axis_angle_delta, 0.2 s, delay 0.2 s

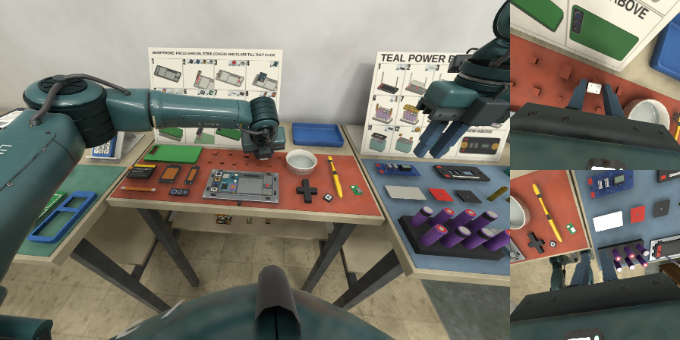R 434 -308 162, -1 0 -100, 0 -100 0, 20. L 580 17 19, 50 -1 -87, 13 -99 9, 30. Base. Camera 112 7 385, 73 6 -68, 8 -100 0

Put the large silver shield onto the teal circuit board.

right position: 0.0 0.0 0.0
left position: 0.0 0.0 0.0; rotation: 0.15 0.91 -0.40 0.1; gripper: 2.4
base: 0.0 0.0 0.0
